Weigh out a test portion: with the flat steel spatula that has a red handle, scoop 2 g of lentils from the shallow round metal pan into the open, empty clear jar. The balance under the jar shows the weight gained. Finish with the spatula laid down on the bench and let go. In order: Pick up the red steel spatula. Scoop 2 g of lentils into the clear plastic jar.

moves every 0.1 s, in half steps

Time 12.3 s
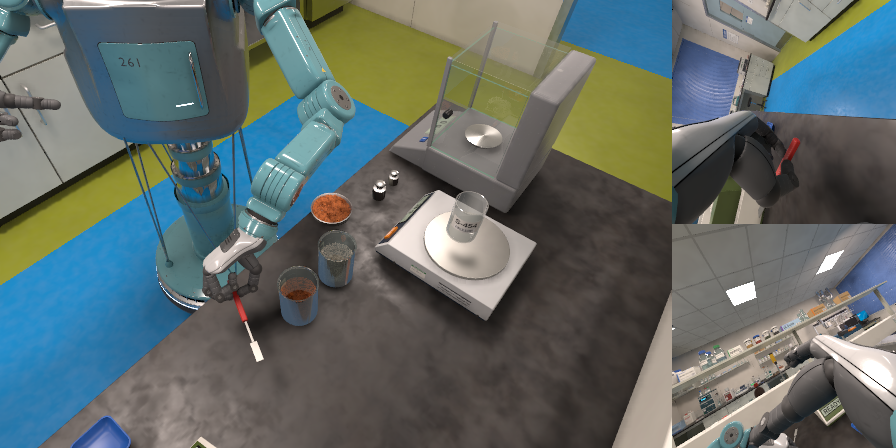C550 R393602383599510502505462408096t515488623i521606624m504606625e300650443 L460674351513590459592505540001t518466606i519445608m506456565e498641445

R500458500e498450506 L500458500e489456505
R500456500e498450503 L500458500e490454503
R498458499e497450505 L500460500e490456503
R500460497e497452505 L500460500e490456503
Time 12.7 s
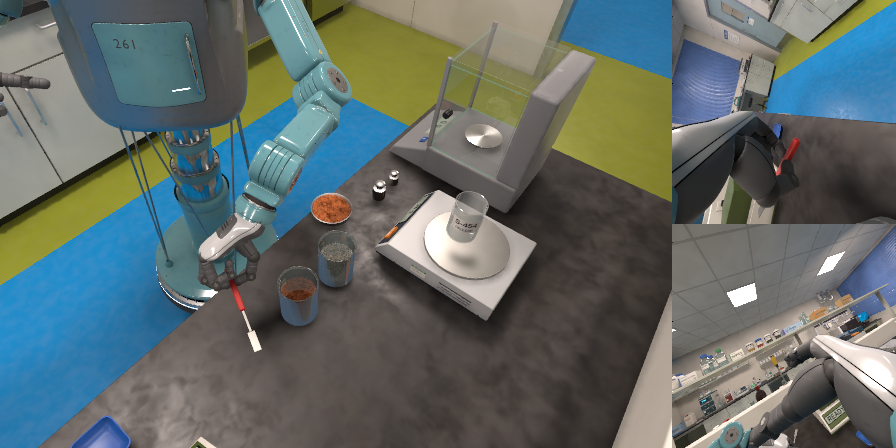C550 R393593383599510502505462408096t515488623i521606624m504606625e300640444 L460665351513590459592505540001t518466606i519445608m506456565e495631446

R501460498e499452504 L500460500e490456503
R502460501e499452504 L500458500e490456503
R500458500e498452503 L500458500e490456503
R498460499e497452505 L500462500e490458503
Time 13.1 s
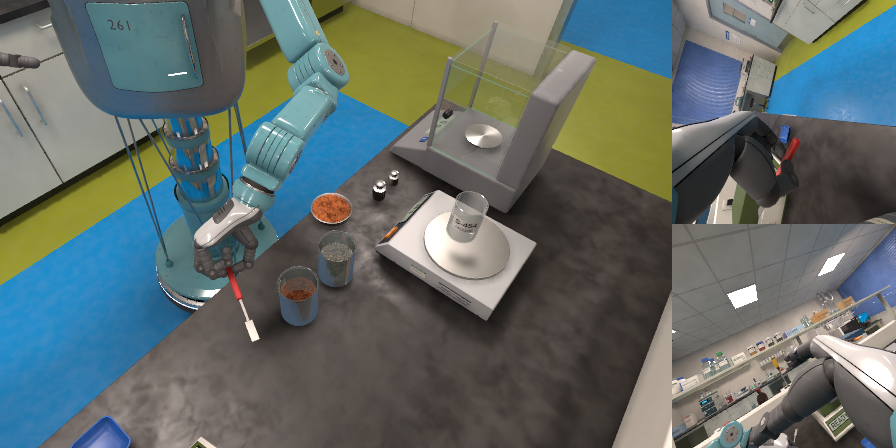C550 R393584383599510502505462408096t515488623i521606624m504606625e299630445 L460656351513590459592505540001t518466606i519445608m506456565e493622446

R500460500e498452503 L500462500e490458503
R501462498e498452503 L500462500e490458503
R500462497e497452505 L500462500e489458502
R498468499e495452507 L500468500e488460504
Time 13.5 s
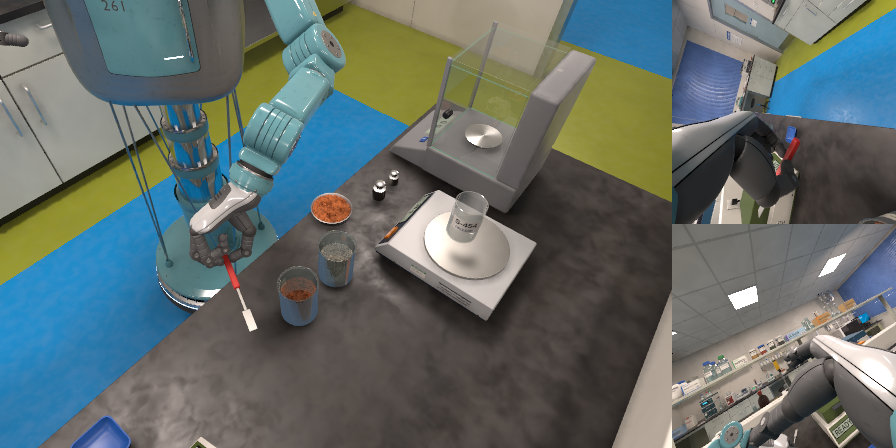C550 R393576383599510502505462408096t515488623i521606624m504606625e299620446 L461648351513590459592505540001t518466606i519445608m506456565e491613447

R500480500e495464507 L500478500e489470502
Re496482502 Le492488501
hold
hold
